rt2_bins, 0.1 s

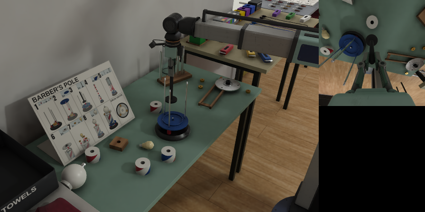R 190 -772 235, -1 0 -100, -94 -33 1, 15. Base. Camera 1225 -81 893, -67 -49 -56, -59 80 0

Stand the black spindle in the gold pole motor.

0 142 139 128 128 128 128 235 128 128 128
